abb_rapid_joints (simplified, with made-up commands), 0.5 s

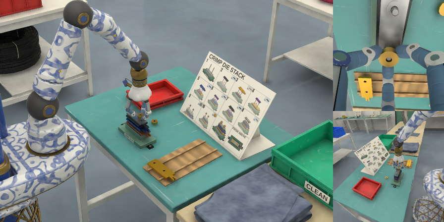R joints 2 23 -3 119 1 38 19, 452 -28 121, 1 0 -100, 91 -41 1, 21, tips 0 -18 145, 17 10 145, -16 8 145. Torso joints 547. Base. Camera -521 -1468 1279, 51 66 -55, 80 -60 1
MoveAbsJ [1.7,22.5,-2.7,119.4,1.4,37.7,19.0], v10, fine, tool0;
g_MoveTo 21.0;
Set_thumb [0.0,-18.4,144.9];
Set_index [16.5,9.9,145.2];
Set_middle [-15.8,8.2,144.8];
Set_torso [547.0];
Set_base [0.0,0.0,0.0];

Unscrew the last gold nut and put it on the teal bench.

MoveAbsJ [14.9,22.8,12.7,119.5,-8.1,38.0,-39.7], v150, fine, tool0;
g_MoveTo 6.4;
Set_thumb [0.0,-8.3,140.4];
Set_index [1.7,-0.1,136.7];
Set_middle [0.0,2.1,136.5];
Set_base [0.0,0.2,0.0];
